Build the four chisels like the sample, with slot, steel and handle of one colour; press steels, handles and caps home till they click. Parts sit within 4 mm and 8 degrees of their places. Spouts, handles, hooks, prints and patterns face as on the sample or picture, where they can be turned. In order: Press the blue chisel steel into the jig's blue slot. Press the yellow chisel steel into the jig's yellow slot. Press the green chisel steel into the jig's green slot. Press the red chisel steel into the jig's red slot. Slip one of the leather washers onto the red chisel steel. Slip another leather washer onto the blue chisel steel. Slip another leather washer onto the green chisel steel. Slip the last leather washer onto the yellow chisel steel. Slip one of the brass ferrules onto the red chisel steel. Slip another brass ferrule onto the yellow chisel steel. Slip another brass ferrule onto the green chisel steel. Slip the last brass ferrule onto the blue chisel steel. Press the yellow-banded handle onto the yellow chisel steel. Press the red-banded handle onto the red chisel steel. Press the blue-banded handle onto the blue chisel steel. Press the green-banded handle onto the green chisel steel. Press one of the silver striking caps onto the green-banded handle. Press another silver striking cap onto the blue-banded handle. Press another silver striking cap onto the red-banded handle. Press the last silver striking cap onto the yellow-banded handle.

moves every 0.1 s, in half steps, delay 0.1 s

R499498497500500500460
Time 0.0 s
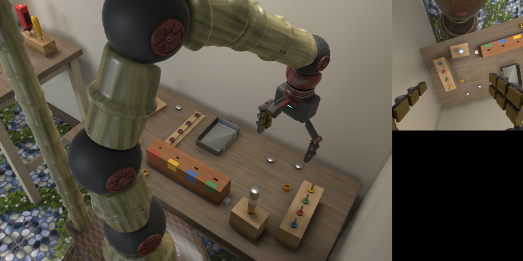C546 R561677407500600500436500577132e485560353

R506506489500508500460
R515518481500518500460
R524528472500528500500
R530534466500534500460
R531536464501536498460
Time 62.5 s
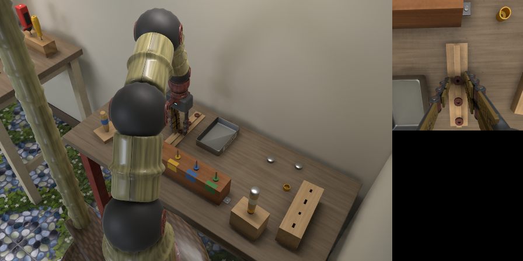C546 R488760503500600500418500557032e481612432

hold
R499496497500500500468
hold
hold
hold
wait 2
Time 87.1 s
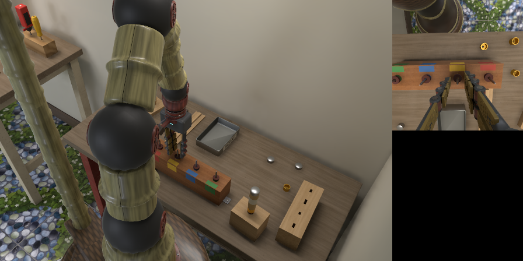C546 R487736455500600500418500557032e479581397

R464426494
R447460492
R431508489
R421544491
R422568489
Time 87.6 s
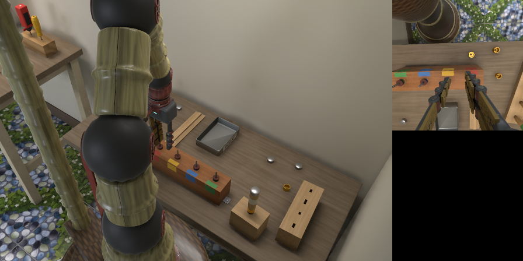C546 R472728453501600500418500558035e471575390

R429574489
R443580487
R460582490
R479568493502502501500
R491546495
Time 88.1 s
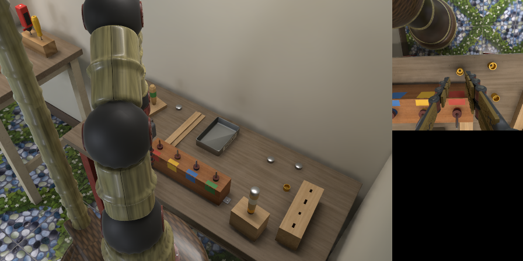C546 R458749452501600500418501558035e464587403

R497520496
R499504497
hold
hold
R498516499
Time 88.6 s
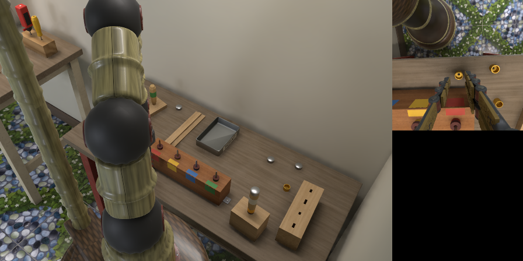C546 R458752452500600500419500558035e463588405

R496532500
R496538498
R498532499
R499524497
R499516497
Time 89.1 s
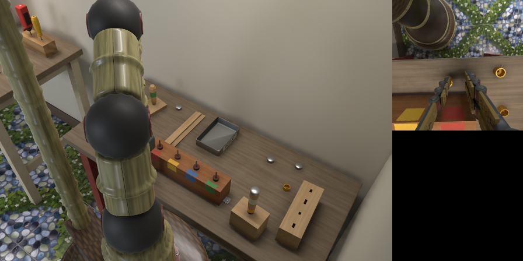C546 R457760452501600500419501558035e462594411

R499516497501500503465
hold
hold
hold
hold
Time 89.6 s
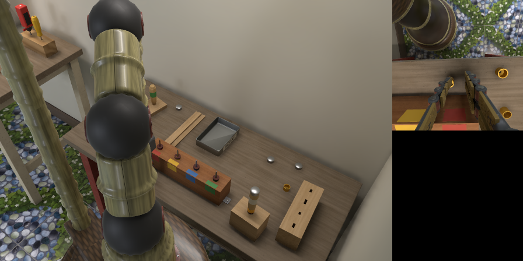C546 R458760451501600498419502558033e462595412

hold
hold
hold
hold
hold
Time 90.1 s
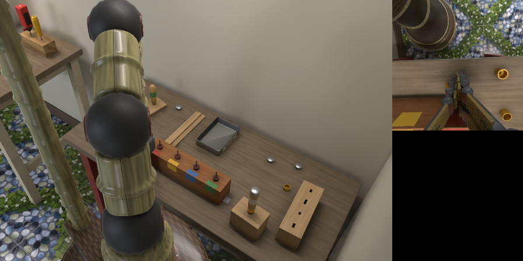C546 R457762452500600499419501558000e462596413

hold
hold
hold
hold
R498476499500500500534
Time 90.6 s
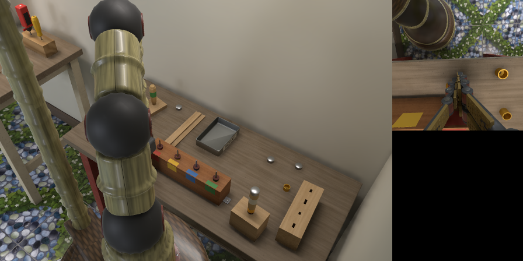C546 R457762452500600500419500558000e463596412

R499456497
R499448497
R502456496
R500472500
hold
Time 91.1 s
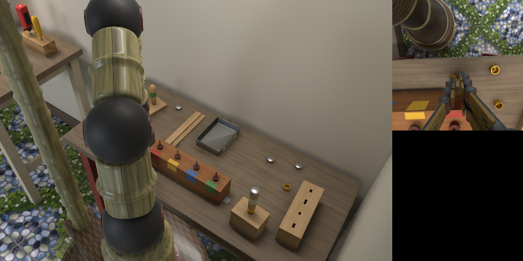C546 R457752452499600500419499558016e463589405

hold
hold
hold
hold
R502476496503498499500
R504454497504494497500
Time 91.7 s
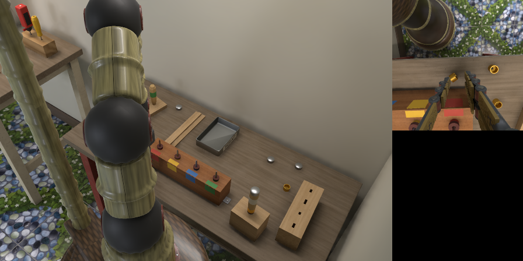C546 R457752452500600500419500558034e463588404

R509428496506490497500
R515412492506488497500
R528402490506488497500
R539406487506486497500
R544412485506486497500
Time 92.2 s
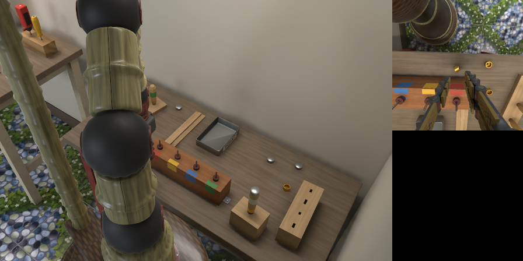C546 R462731450502600506413499550034e467574385

R544422485505488496500
R538446489503492495500
R530478491502494496500
R520520493504492497500
R515556494505490496500
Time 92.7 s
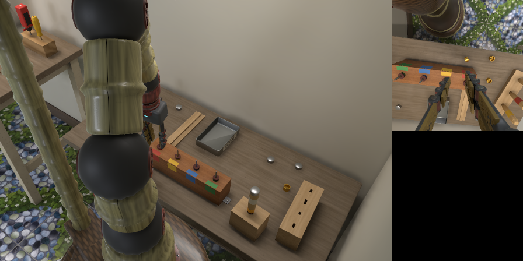C546 R472718448504599511409499541034e470569374

R507582495505490496500
R503594495506492497500
R500596496
R498588495
R497566496
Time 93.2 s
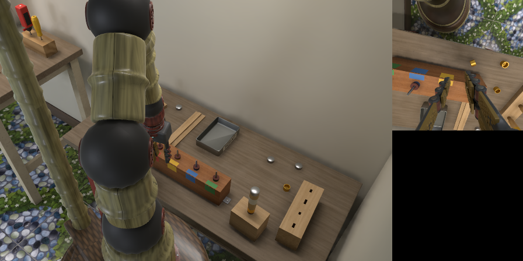C546 R474741447505599515406500535034e470581391

R498542495
R500518496
R499504497
hold
hold
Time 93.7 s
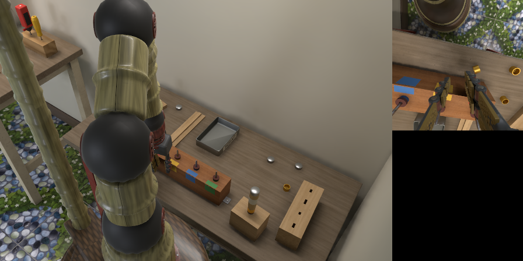C546 R474750447505599515406500535034e470586395

R501474498
R501452498
R499438497
R497442496498498499497
R494462499496486498500
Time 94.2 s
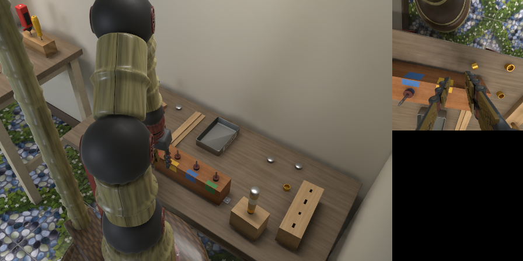C546 R474740447505599515406500535034e470578388

R488486500493474496500
R485498503491466495500
R485498503493464496500
R483496502493464496500
R483498498491464495500
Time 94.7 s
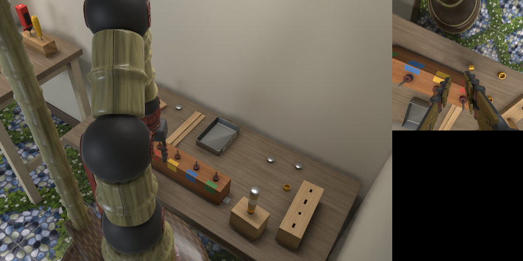C546 R470738448506599511401505509031e468577390

R484498500494464494500
R485500503494464494500
R484500500493464496500
R484500500491464495500
R484502500491464495500
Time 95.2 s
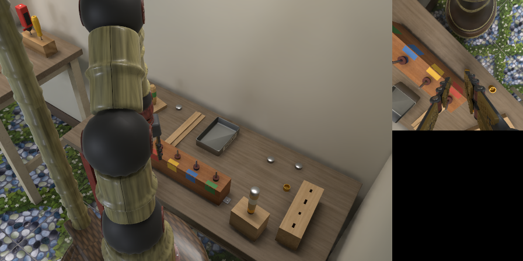C546 R466738449508600506404509475031e465578394

R485502503494464494500
R486502501494466494500
R485504499493466496500
R485504499491464495500
R486504501493464496500
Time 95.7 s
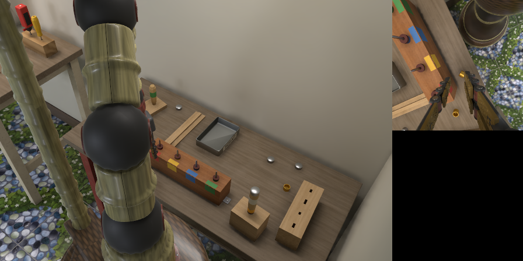C546 R462739450511599502416511447031e462580397

R487506502493464496500
R488508500494464494500
R489510499492464493500
R489510499491464495500
R491510500493464496500
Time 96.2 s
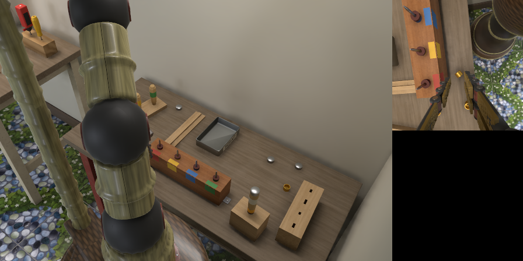C546 R458743451517599499441509419031e457583402

R493512501493464496500
R494512499494466494500
R495512497494466494500
R495512497493464496500
R496512498493464496500
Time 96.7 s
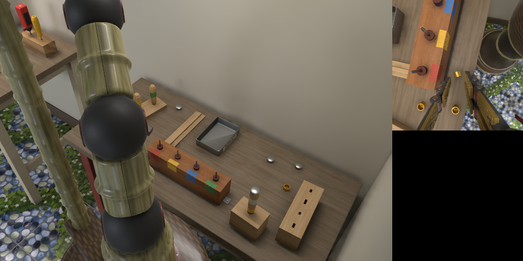C546 R457747451522598498471505404031e454586406

R498514499492464493500
R499512497494468494500
R499506497496480498500
hold
hold
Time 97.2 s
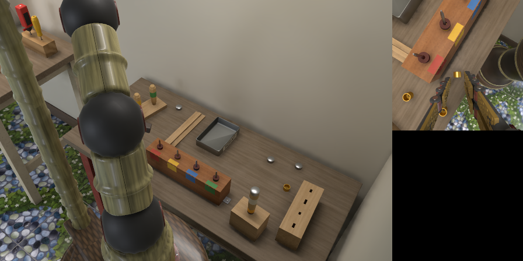C546 R456750451526597499497500400031e452589408

R504512497
R506528497
R508534498500498500500
R508530498
R508526498
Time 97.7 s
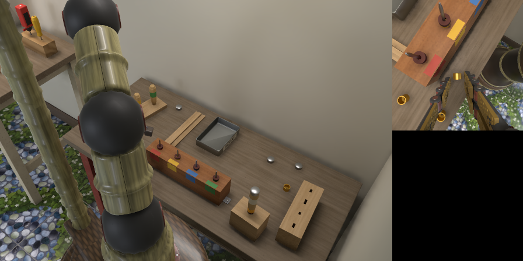C546 R458756451525597499498499400031e451594412

R506524497
R506518497
R504510497
R501502498
hold
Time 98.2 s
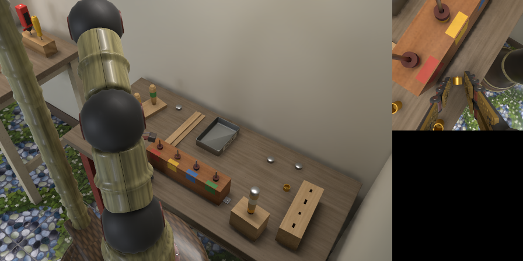C546 R459762451525597499498499400031e452597415

hold
R499498497500500500469
hold
hold
hold
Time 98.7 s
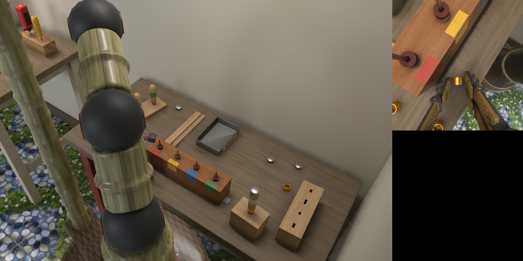C546 R459762451525597499498499400029e451598415

hold
hold
hold
hold
hold
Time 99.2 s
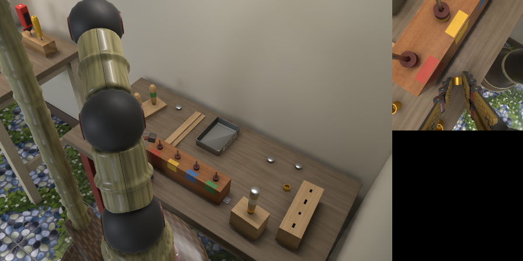C546 R459762451525597499498499400022e451597415

hold
R500484496503502499500
R500476496504506500500
R498480495509516505500
R497490496512528507500
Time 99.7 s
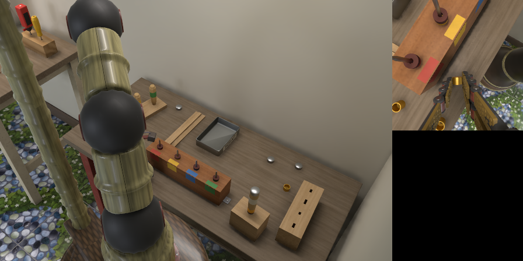C546 R459759451524597501492503400021e452595412

R499496497516532509500
R498496499516532509500
R499496497516532509500
R499496497516532509500
R499496497518532510500
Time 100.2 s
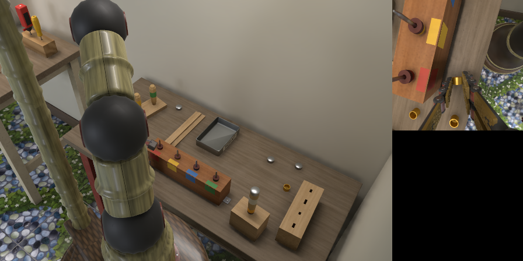C546 R459759451518598509462515409021e456594406

R499496497518532510500
R498496495516532509500
R497496496516530509500
R499496497516530509500
R499498497516532509500
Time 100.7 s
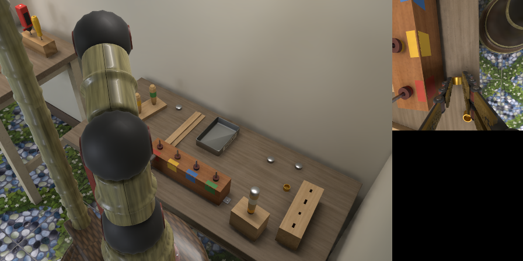C546 R458759451514597519436523427021e459596395

R498498499516532509500
R498496499518532510500
R499496497518532510500
R500496496517532507500
R499498497517532507500e503522461
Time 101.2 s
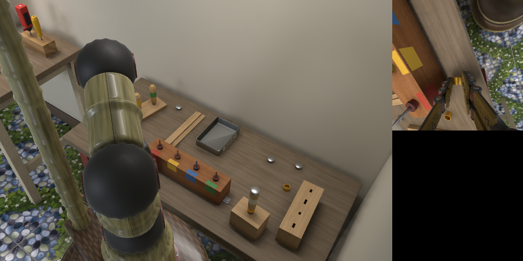C546 R458759451513595530416526453021e462603379

R499498497516532509500
R499498497516532509500
R498494499516532509500e502514476
R500496496516532509500
R499498497516532509500
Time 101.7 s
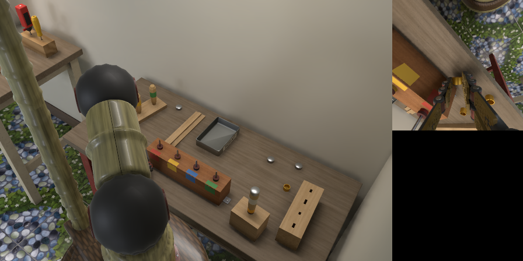C546 R458758451516591539404524484021e462606372

R499500497518532510500
R499496497518532510500
R500496496518532510500
R500496496516532509500
R502496496516534509500
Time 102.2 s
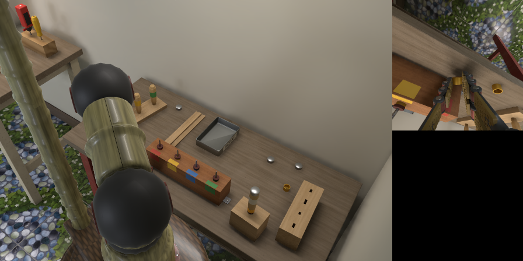C546 R458759451521586547402516516021e460607372

R501498498516534509500
R501498498517532507500
R499498497519532508500
R500498496516530509500
R500498496514526508500
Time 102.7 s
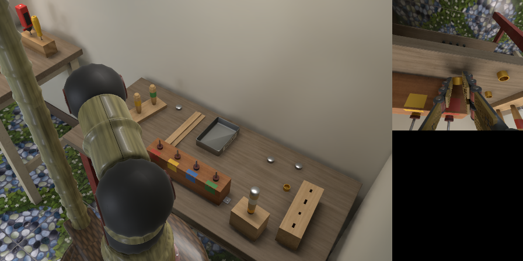C546 R458759451530580552411504545021e456609375

R500506496509516505500
R500512496
R499508497
hold
hold
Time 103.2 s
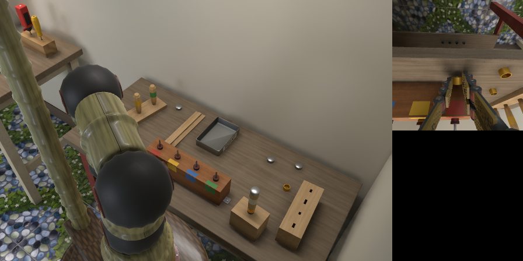C546 R458761451532578553414500552021e454611377

R499496497
hold
hold
hold
R501496498500500500515
hold
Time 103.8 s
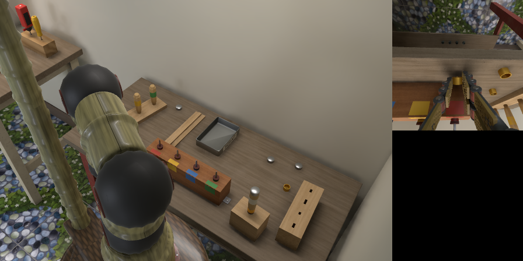C546 R458761450532579553414500552021e454610377

hold
hold
hold
hold
hold
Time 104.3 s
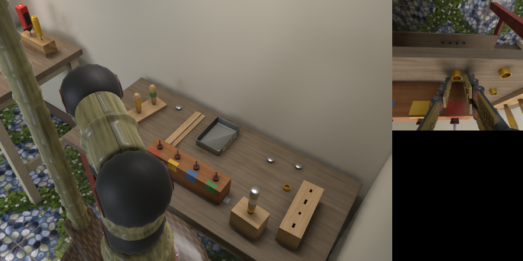C546 R458761451532579553414500552036e454610377

hold
hold
R500486496
R500468496
R499464497493502505500
R501474498483504511500
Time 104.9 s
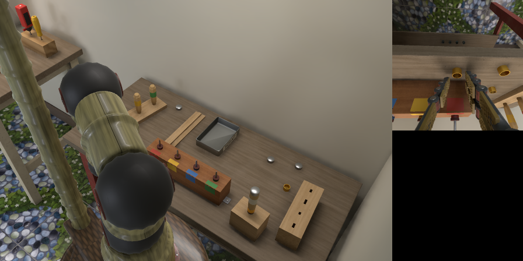C546 R458757450531579552414500552037e455606375

R502484501475504516500
R500488500469504519500
R500486500469504519500
R500488500472504519500
R501490498475504516500
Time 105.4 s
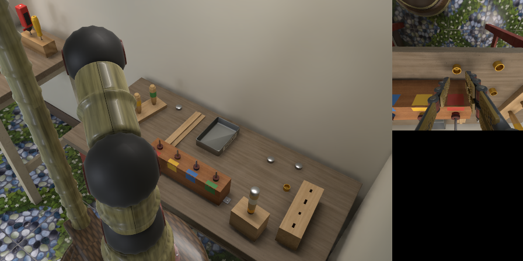C546 R458753451520592533416499554037e457594387

R501490498482504513500
R501492498485502510500
R499492497486502508500
R499494497486502508500
R502492501487502507500
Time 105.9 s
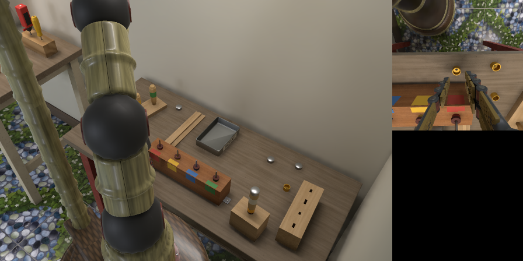C546 R458751451509599514418499557037e458583411

R504494502487502507500
R504496497487502507500
R503496495489502508500
R499492497491502509500
R496492498493500508500
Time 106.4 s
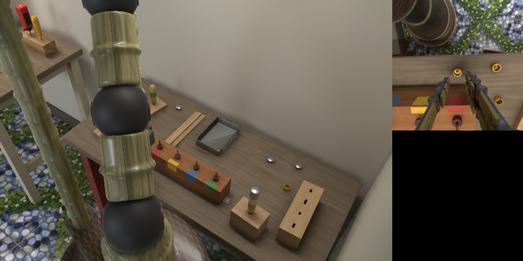C546 R459751451502600503419500558037e462582417

R496496500496500503500
hold
hold
R499516493500500500497
R500534488
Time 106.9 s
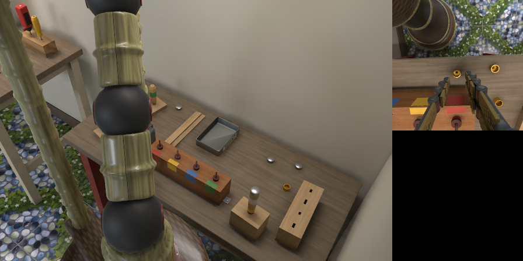C546 R458751451500600500419500558037e462583418

R499544490
R498540495
R499528497502500501500
R500516496
R502506496
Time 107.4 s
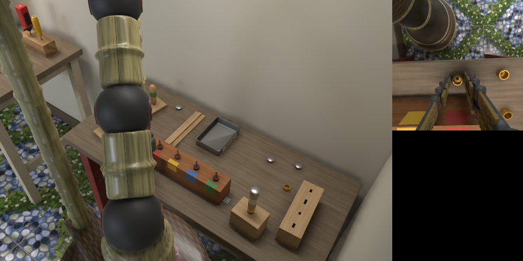C546 R458761450500600500419500558034e461590425

hold
hold
R498496499500500500466
hold
hold
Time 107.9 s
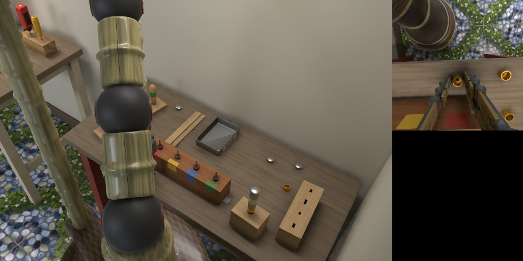C546 R458762450500600500419500558034e461591426

hold
hold
hold
hold
hold
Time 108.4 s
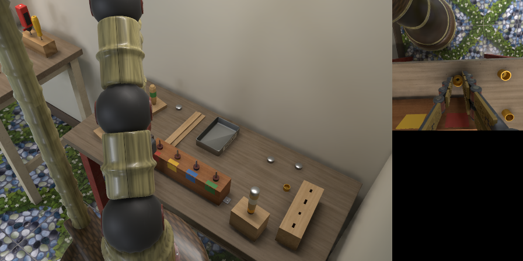C546 R458762450500600500419500558021e461591426

hold
hold
hold
hold
R501476498
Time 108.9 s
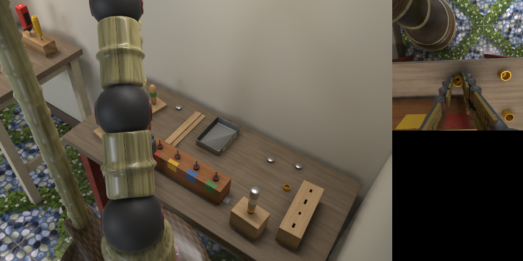C546 R458762450500600500419500558021e461591426

R501452498
R501426498
R503408499
R506398506
R510396515
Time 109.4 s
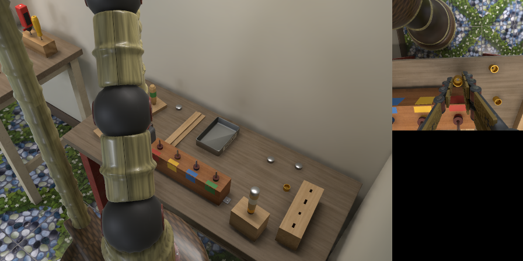C546 R459743451500600501419499558021e464576410

R521402525
R528414536
R538444551
R545474559
R540492552
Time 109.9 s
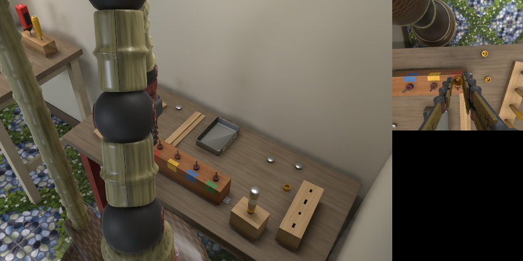C546 R466725460499600500419500558021e468569400

R529498534
R513498514
R503496499
hold
hold
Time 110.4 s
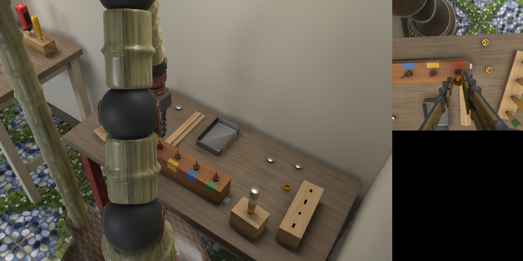C546 R471725466500600500419500558021e471571404

R501512498
R501526498
R499528497
R498518499
R500514496
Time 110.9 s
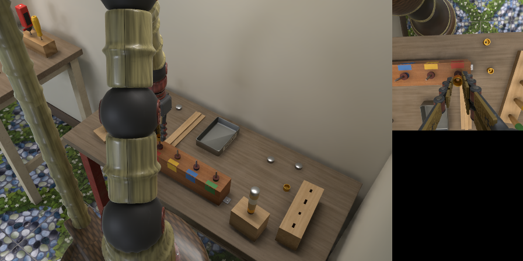C546 R471730467500600500419500558021e471574407

R500516496
R500524496
R499528497
R499524497
R499514497
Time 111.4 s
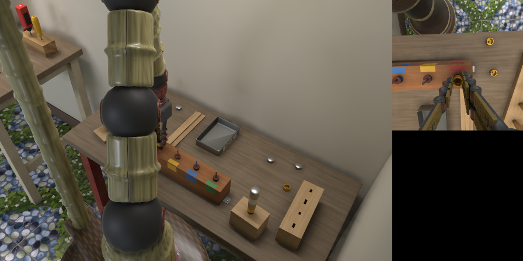C546 R471737467500600500419500558021e471577412

R499504497
hold
hold
R501498498500500500513
hold
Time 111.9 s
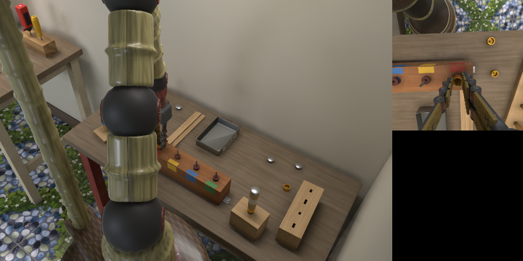C546 R471739467500600500419500558021e471579414

hold
hold
hold
R499496497
hold
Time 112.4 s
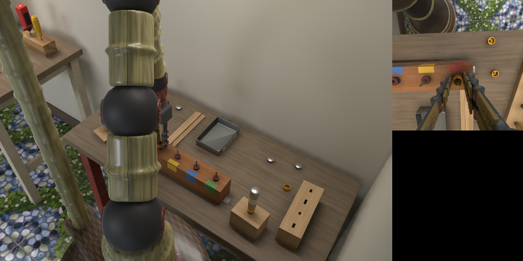C546 R471739467500600500419500558034e471579414

hold
R499486497
R499468497
R494444503
R485426510
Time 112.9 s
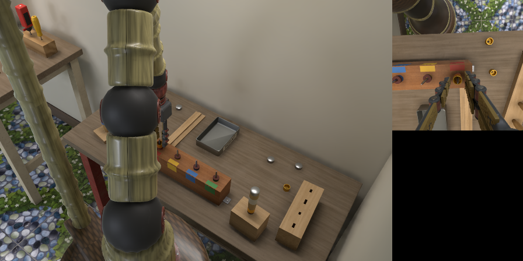C546 R471733467500600500419500558034e471575409

R471434523
R458466536
R446506548
R440536556
R442556553
